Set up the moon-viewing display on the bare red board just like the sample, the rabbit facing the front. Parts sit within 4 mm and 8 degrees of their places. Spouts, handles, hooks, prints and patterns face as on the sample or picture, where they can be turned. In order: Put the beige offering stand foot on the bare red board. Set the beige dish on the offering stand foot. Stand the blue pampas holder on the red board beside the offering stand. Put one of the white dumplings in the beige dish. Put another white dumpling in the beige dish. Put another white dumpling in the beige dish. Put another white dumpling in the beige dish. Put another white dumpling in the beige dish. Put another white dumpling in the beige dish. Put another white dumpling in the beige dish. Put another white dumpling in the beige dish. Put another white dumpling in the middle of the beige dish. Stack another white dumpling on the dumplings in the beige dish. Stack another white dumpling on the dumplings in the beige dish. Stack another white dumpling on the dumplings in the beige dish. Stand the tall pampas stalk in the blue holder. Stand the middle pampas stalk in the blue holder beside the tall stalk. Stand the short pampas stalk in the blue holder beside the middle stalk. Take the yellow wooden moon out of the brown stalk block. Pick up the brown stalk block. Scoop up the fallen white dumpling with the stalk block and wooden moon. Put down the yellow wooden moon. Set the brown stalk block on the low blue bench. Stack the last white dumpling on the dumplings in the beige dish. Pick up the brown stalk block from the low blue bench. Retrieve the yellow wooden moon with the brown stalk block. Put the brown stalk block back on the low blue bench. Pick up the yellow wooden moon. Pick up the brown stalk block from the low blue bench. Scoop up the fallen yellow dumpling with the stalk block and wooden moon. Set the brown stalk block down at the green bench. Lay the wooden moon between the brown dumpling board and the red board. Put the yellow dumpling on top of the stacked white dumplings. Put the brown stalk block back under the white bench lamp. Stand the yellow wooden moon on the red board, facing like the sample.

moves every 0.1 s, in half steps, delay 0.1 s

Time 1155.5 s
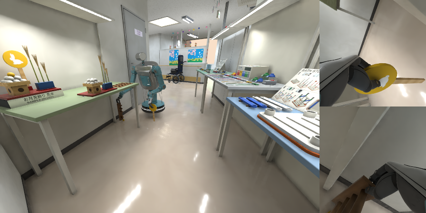C522 R314674729499600502412498548006t517534624i523554626m505555625e368605778 L471668664549586485529500596003t517466625i525449625m504447625e510602736

R526506491e500500498
R522504492e505502497
R516502493
R509498494
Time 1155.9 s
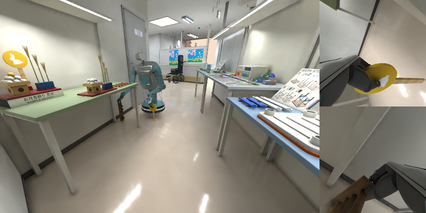C522 R319676727498600502412498548006t517534624i523554626m505555625e368605778 L471668664549586485529500596003t517466625i525449625m504447625e510602736

R509498494
R511498494
R514498493e498500500
R516498491e494498499
